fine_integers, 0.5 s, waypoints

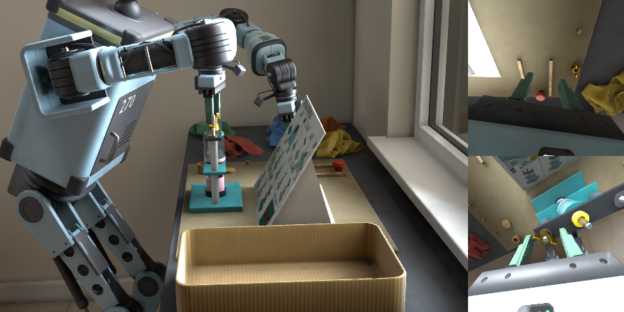R 312 63 231, 0 0 -100, -1 -100 0, 54. L 501 301 114, 17 1 -98, 0 100 1, 51. Base. Camera 784 -1714 654, -22 93 -28, 98 22 -3
31243,6331,23085,31414,-223,-2,5393,50104,30058,11360,-34,29674,141,5148,0,0,0

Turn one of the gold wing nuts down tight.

31280,6353,22992,31406,-223,-7,1594,50096,30059,11364,-33,29673,142,5148,4,-8,1
